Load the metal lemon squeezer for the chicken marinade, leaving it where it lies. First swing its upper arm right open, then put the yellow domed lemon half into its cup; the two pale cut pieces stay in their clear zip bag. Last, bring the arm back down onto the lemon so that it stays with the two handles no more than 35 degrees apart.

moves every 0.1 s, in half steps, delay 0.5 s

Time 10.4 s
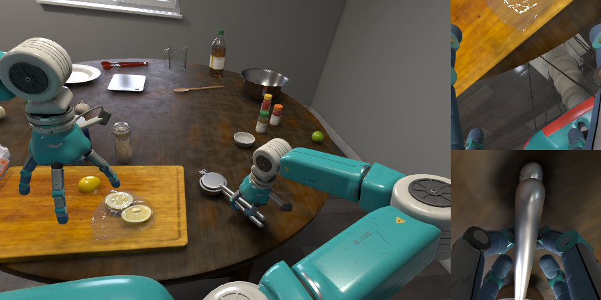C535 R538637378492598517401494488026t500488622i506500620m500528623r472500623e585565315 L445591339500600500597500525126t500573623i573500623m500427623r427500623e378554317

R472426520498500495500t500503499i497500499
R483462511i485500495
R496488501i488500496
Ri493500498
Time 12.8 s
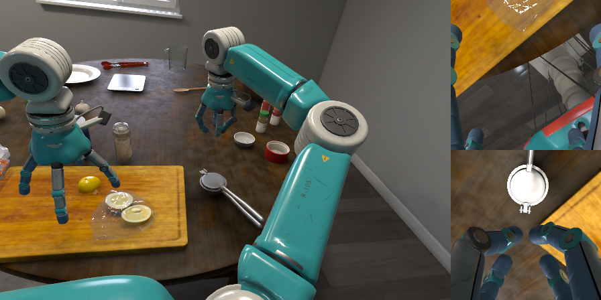C535 R511589399505600507401506490028t500487623i513500623m500528623r472500623e553553342 L445591339500600500597500525126t500573623i573500623m500427623r427500623e378554317

R556572454508506509500
R562582447507506511500
R565586446507504511500
R562586447508504509500
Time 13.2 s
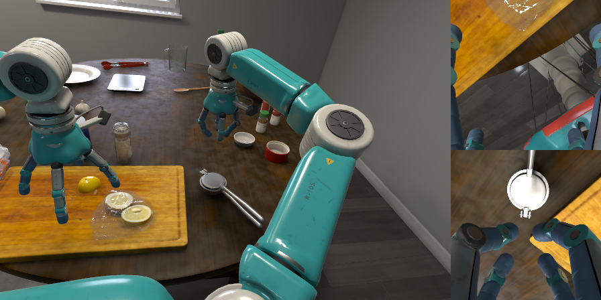C535 R513592398505600507401506490034t500479624i520500623m500526623r474500623e555554341 L445591339500600500597500525126t500573623i573500623m500427623r427500623e378554317

R554588453506504506500
R545584462506504506500
R529578476
R515570486501502503500
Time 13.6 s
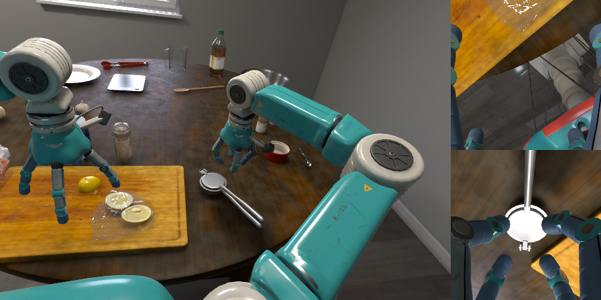C535 R525608388499599513400500494042t500472623i528500623m500527623r473500623e572560331 L445591339500600500597500525126t500573623i573500623m500427623r427500623e378554317

R504552493e499504504
R501532496
R501512498
R501504498
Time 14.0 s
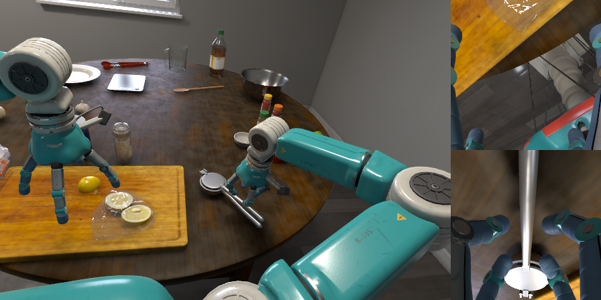C535 R535627379494598518400495497042t500472623i528500623m500527623r473500623e584564317 L445591339500600500597500525126t500573623i573500623m500427623r427500623e378554317

hold
hold
hold
hold
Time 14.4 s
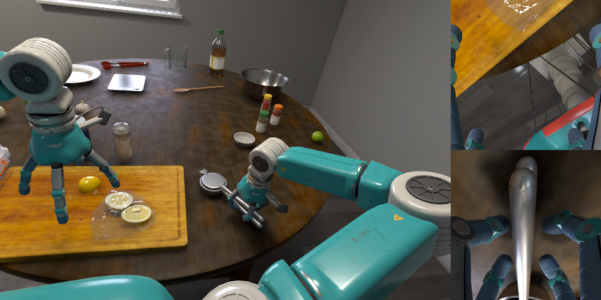C535 R536638378494598518400494497042t500472623i528500623m500527623r473500623e585565316 L445591339500600500597500525126t500573623i573500623m500427623r427500623e378554317

hold
R501496498
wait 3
Rt500515500i493500501
hold
Ri493500501
Rt500504499i491500499
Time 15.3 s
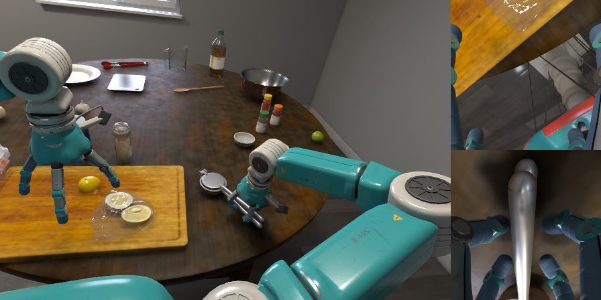C535 R536638378494598518400494497042t500472623i528500623m500527623r473500623e585565316 L445591339500600500597500525126t500573623i573500623m500427623r427500623e378554317

Ri491500499
hold
Ri493500499
Rt500502500i491500498
Rt500503500i490500497
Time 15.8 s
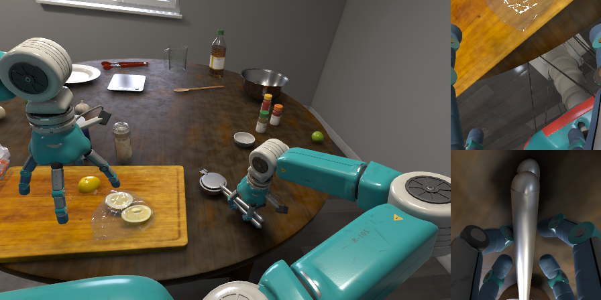C535 R536638378494598518400494497028t500485624i522500624m500527623r473500623e585565316 L445591339500600500597500525126t500573623i573500623m500427623r427500623e378554317

Rt500504499i490500495
Rt500504499
R500498500t500504498i495500496
hold
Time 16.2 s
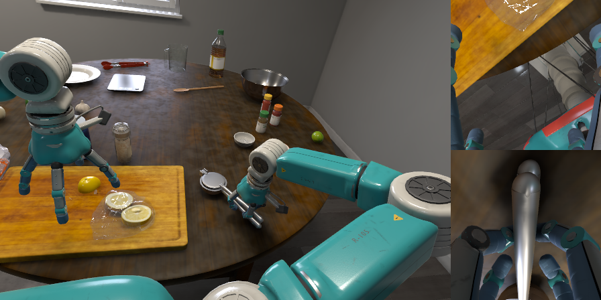C535 R536638378494598518400494497028t500486623i516500624m500527623r473500623e585565316 L445591339500600500597500525126t500573623i573500623m500427623r427500623e378554317

hold
R501484498500506500500
R499468497498510499500
R496442501499508497500
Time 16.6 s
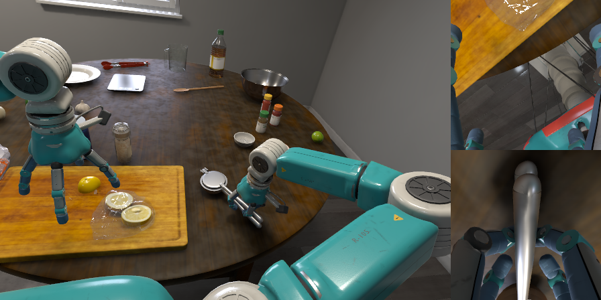C535 R536638378494598518400494497027t500487624i509500622m500527623r473500623e585565316 L445591339500600500597500525126t500573623i573500623m500427623r427500623e378554317

R494422506498506495500
R489412513496504494500
R482412517493502496500t500497501i506500503
R475414523495500496500t500495501i510500504
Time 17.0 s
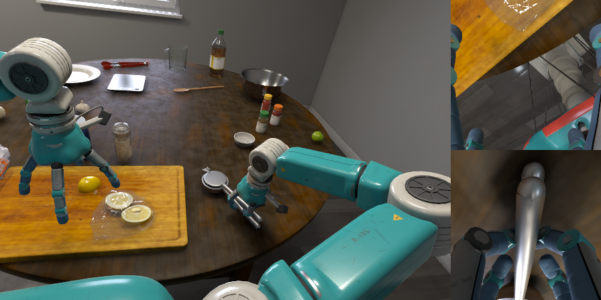C535 R536637378494598518400494499026t500488623i509500621m500527623r473500623e585565316 L445591339500600500597500525126t500573623i573500623m500427623r427500623e378554317

R471418530496500494500t500494502i511500505
R465422535496500494500t500498501i510500504
R461426540495500496500t500502500i501500501
R464444536495500496500t500505498i494500498
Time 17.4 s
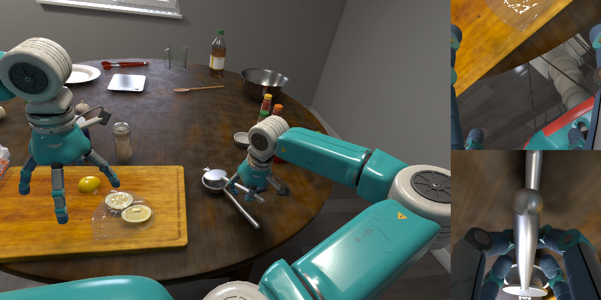C535 R535622379498599516400497504025t500489622i509500621m500527623r473500623e583562317 L445591339500600500597500525126t500573623i573500623m500427623r427500623e378554317

R481472519t500505498i488500495
Rt500506497i485500494
Rt500507497i484500493
R500494500t500507496i484500492
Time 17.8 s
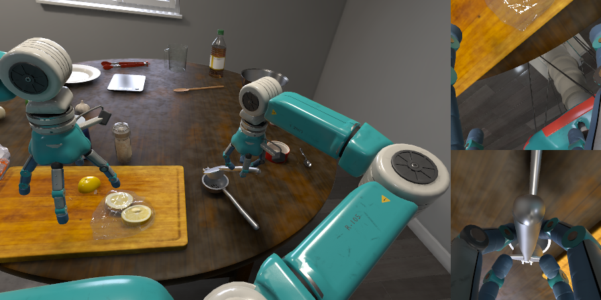C535 R529605386501599512400501504031t500483624i520500626m500527623r473500623e576559326 L445591339500600500597500525126t500573623i573500623m500427623r427500623e378554317

R494488504t500507496
R485482512499500497500i484500492
R475472523t500507497
R467464535497502497500
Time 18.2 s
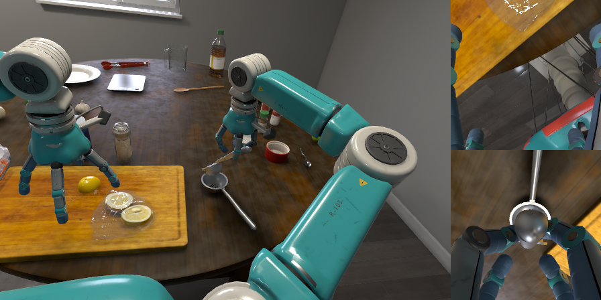C535 R524598391503600509400502504028t500486624i519500625m500527623r473500623e569558332 L445591339500600500597500525126t500573623i573500623m500427623r427500623e378554317

R460464541497502497500
R462472538497500497500
R472480526499500497500
R484486516
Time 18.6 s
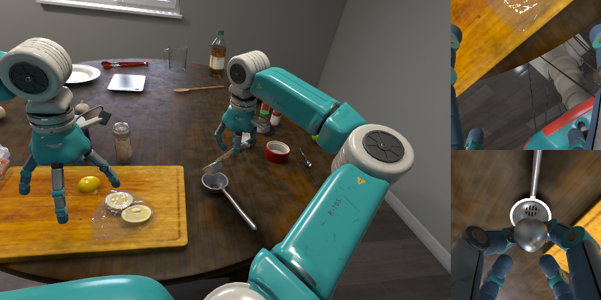C535 R523596392503600509400503504027t500487623i517500625m500527623r473500623e567557334 L445591339500600500597500525126t500573623i573500623m500427623r427500623e378554317

hold
hold
hold
R499496497500500500500
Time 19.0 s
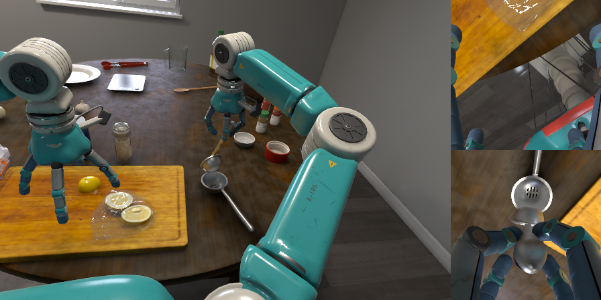C535 R516590401506600506400505505027t500487623i517500625m500527623r473500623e555555342 L444591339500600500597500525126t500573623i573500623m500427623r427500623e378554317

Rt500496500i502500500m500498500r502500500
Rt500488499i503500500m500492501r508500501
Rt500490497i504500500
Rt500489498m500491500r509500500
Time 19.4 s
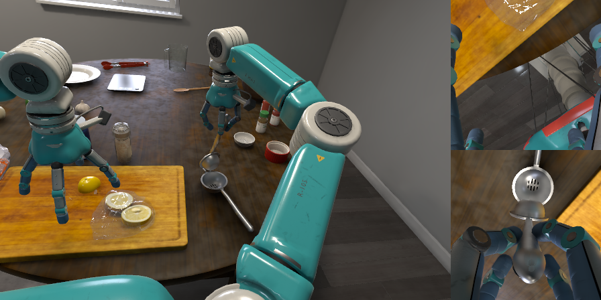C535 R514589403506600506400506505027t500487623i517500624m500527623r473500623e551555344 L445591339500600500597500525126t500573623i573500623m500427623r427500623e378554317

Rt500499500i501500500m500493499r507500499
Rt500503502i499500500m500495499r505500499
Rt500506502i499500499
hold
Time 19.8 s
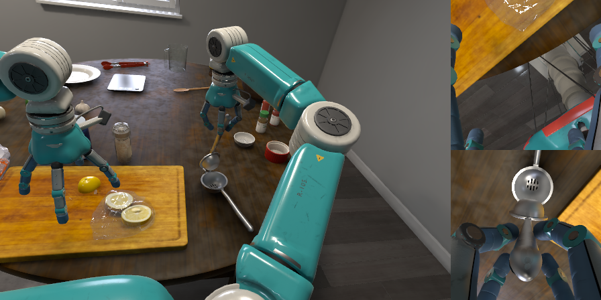C535 R514589403506600506400506505031t500480623i519500624m500524624r476500624e551555344 L445591339500600500597500525126t500573623i573500623m500427623r427500623e378554317

hold
hold
R507506492501500503500i501500500m500504500r496500500
R515518482502502505500t500492500i508500500m500512500r488500500
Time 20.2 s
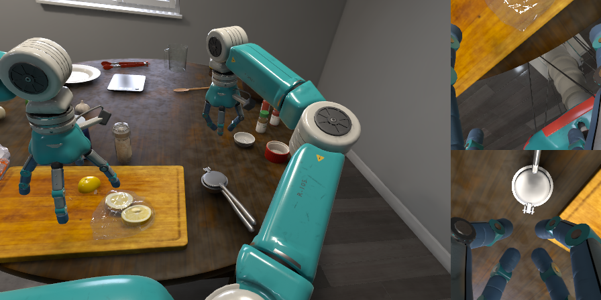C535 R513589403506600506400506505026t500477622i520500624m500516623r484500623e551555344 L445591339500600500597500525126t500573623i573500623m500427623r427500623e378554317

R526536467506504508500
R535554453509506511500t500494500
R543570441511508517500
R549580432513508519500
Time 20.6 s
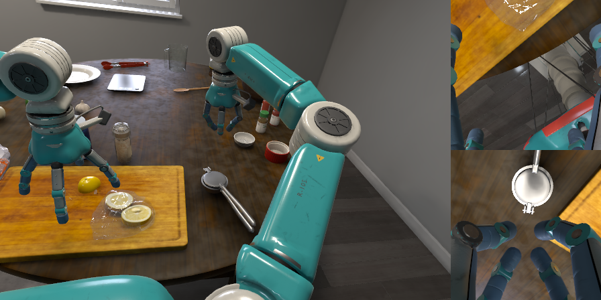C535 R514589403506600506400506505022t500480623i519500623m500515623r485500623e551555344 L445591339500600500597500525126t500573623i573500623m500427623r427500623e378554317

R552586427513508519500
R550588428513508519500
R542586438511508517500
R533584452508506513500
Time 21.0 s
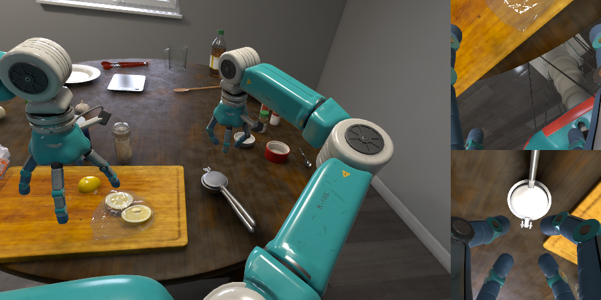C535 R519599395500599511400499508040t500473623i526500623m500526623r474500623e563558338 L445591339500600500597500525126t500573623i573500623m500427623r427500623e378554317

R521578469506504508500
R510568482502502505500
R503550491
R501534496
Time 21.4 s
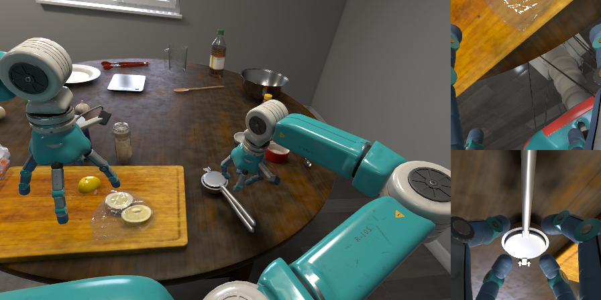C535 R529618381487597522402484514041t500473623i527500624m500527623r473500623e582563318 L445591339500600500597500525126t500573623i573500623m500427623r427500623e378554317

R501516498
hold
hold
R500496500
